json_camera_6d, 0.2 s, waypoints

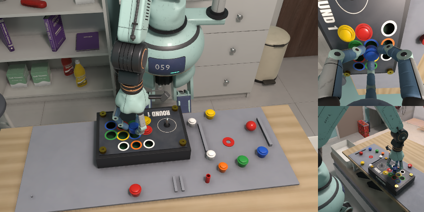R -74 58 942, -1 71 70, -46 62 -64, 28, tips 0 -21 146, 19 11 146, -20 12 146. Base. Camera 1583, 1 -71 -70
{"arm": {"position": [-0.074, 0.058, 0.942], "rotation": [0.887, 0.332, -0.321, -0.462, 0.617, -0.637], "gripper": 0.028, "thumb": [0.000, -0.021, 0.146], "index": [0.019, 0.011, 0.146], "middle": [-0.020, 0.012, 0.146]}, "base": [0.000, 0.000, 0.000]}

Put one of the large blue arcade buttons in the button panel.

{"arm": {"position": [-0.074, 0.066, 0.949], "rotation": [0.887, 0.333, -0.321, -0.462, 0.617, -0.637], "gripper": 0.013, "thumb": [0.000, -0.012, 0.142], "index": [0.008, 0.005, 0.141], "middle": [-0.010, 0.006, 0.141]}, "base": [0.000, 0.000, 0.000]}
